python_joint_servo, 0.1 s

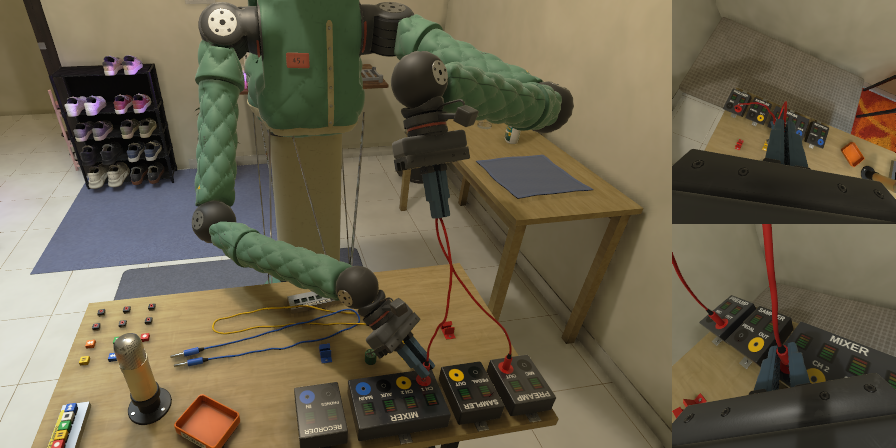R joints 37 10 -45 80 -147 45 -1, 937 120 79, 61 56 -56, 67 -74 0, 13. L joints 78 32 -66 99 -129 97 67, 907 112 433, 52 9 -85, 18 -98 0, 3. Torso joints 777. Base. Camera 1482 -157 817, -82 14 -56, 17 99 1
right.servo_j([0.651, 0.177, -0.784, 1.397, -2.571, 0.780, -0.014])
right.gripper.move(0.013)
left.servo_j([1.357, 0.558, -1.155, 1.725, -2.256, 1.695, 1.165])
left.gripper.move(0.003)
torso.move(0.777)
base.move(0.000, 0.000, 0.000)

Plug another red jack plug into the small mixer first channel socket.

right.servo_j([0.644, 0.173, -0.789, 1.370, -2.568, 0.752, -0.027])
right.gripper.move(0.000)
left.servo_j([1.347, 0.559, -1.159, 1.724, -2.263, 1.685, 1.166])
left.gripper.move(0.000)
